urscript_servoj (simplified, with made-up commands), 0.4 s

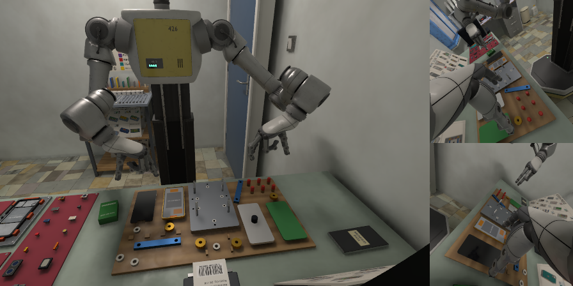R joints 16 13 -17 119 53 -101 -41, 493 -95 147, 0 2 -100, 6 100 2, 71, tips 9 -10 133, 17 107 136, 6 47 81, -11 43 71. L joints 16 47 -5 113 86 -101 -51, 491 343 191, -8 7 -100, 0 100 7, 104, tips 9 10 133, 26 -112 135, 7 -113 135, -11 -44 71. Torso joints 841. Base. Camera 1088 63 544, -88 14 -45, 15 99 1
right: servoj([0.2799, 0.2320, -0.2945, 2.0733, 0.9271, -1.7687, -0.7162])
right: rq_move(80)
right: set_thumb([0.009, -0.010, 0.133])
right: set_index([0.017, 0.107, 0.136])
right: set_middle([0.006, 0.047, 0.081])
right: set_ring([-0.011, 0.043, 0.071])
left: servoj([0.2740, 0.8155, -0.0864, 1.9731, 1.4966, -1.7577, -0.8920])
left: rq_move(0)
left: set_thumb([0.009, 0.010, 0.133])
left: set_index([0.026, -0.112, 0.135])
left: set_middle([0.007, -0.113, 0.135])
left: set_ring([-0.011, -0.044, 0.071])
set_torso([0.841])
set_base([0.000, 0.000, 0.0000])

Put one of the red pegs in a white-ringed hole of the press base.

right: set_index([0.017, 0.112, 0.134])
right: set_middle([0.007, 0.047, 0.081])
left: servoj([0.2451, 0.7293, -0.1225, 1.9210, 1.5298, -1.7671, -1.1800])
set_base([0.000, 0.000, -0.0002])
